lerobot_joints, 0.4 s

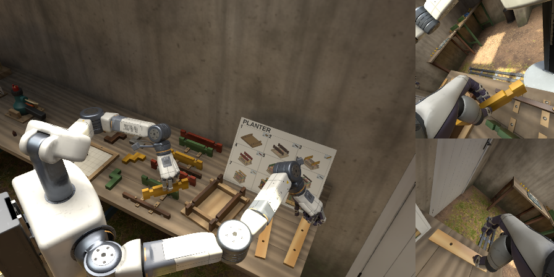R joints 89 27 -82 46 47 -90 84, 748 -363 996, 0 0 -100, 41 -91 0, 54, tips 15 12 124, 24 81 125, 6 81 125, -10 40 66, -22 39 59. L joints 75 47 -75 111 108 -71 -46, 430 92 959, 0 1 -100, 27 96 1, 8, tips 15 -34 124, 24 -57 126, 6 -58 125, -10 -42 56, -22 -42 51. Torso joints 673. Base. Camera -14 -735 1994, 47 60 -64, 80 -60 2
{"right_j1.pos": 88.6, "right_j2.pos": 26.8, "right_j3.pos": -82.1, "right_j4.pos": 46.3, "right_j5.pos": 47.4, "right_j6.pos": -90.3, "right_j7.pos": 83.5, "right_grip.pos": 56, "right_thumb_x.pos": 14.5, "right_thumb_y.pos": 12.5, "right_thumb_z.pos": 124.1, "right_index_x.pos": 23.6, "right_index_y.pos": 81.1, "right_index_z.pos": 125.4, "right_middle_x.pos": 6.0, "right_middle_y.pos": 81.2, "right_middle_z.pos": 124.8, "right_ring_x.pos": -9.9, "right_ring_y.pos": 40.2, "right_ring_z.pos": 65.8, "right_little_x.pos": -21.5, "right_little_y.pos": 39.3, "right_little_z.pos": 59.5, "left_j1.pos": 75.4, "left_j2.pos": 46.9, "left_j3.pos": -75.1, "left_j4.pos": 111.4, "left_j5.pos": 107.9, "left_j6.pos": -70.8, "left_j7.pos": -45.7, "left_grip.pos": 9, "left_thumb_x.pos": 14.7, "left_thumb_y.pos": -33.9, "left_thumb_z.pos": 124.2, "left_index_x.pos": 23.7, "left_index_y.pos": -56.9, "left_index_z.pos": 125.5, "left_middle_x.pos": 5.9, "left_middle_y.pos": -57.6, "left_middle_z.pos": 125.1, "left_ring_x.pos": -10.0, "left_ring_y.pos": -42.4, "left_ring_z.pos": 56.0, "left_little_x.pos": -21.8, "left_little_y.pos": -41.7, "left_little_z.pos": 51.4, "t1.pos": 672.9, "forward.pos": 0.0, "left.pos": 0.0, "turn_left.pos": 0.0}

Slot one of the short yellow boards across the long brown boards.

{"right_j1.pos": 88.6, "right_j2.pos": 26.8, "right_j3.pos": -82.1, "right_j4.pos": 46.3, "right_j5.pos": 47.4, "right_j6.pos": -90.3, "right_j7.pos": 83.5, "right_grip.pos": 56, "right_thumb_x.pos": 14.7, "right_thumb_y.pos": 12.2, "right_thumb_z.pos": 124.1, "right_index_x.pos": 23.6, "right_index_y.pos": 81.3, "right_index_z.pos": 125.5, "right_middle_x.pos": 6.0, "right_middle_y.pos": 81.3, "right_middle_z.pos": 124.9, "right_ring_x.pos": -9.9, "right_ring_y.pos": 40.2, "right_ring_z.pos": 65.9, "right_little_x.pos": -21.0, "right_little_y.pos": 39.7, "right_little_z.pos": 58.8, "left_j1.pos": 77.1, "left_j2.pos": 46.6, "left_j3.pos": -76.3, "left_j4.pos": 115.9, "left_j5.pos": 96.4, "left_j6.pos": -62.8, "left_j7.pos": -21.2, "left_grip.pos": 0, "left_thumb_x.pos": 18.1, "left_thumb_y.pos": -58.2, "left_thumb_z.pos": 114.7, "left_index_x.pos": 20.6, "left_index_y.pos": -43.5, "left_index_z.pos": 120.6, "left_middle_x.pos": 5.2, "left_middle_y.pos": -46.3, "left_middle_z.pos": 119.4, "left_ring_x.pos": -10.2, "left_ring_y.pos": -42.6, "left_ring_z.pos": 55.6, "left_little_x.pos": -21.1, "left_little_y.pos": -40.8, "left_little_z.pos": 52.2, "t1.pos": 672.9, "forward.pos": 0.0, "left.pos": 0.0, "turn_left.pos": 0.0}
